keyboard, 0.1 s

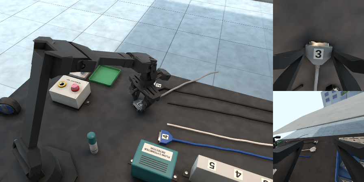R 732 451 149, -9 13 99, 97 24 5, 66. L 38 619 540, -8 100 -5, -56 -1 83, 52. Camera 643, 3 71 70, 100 -4 0

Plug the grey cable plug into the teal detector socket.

L> d7 r9 s9 i1 q3 x10
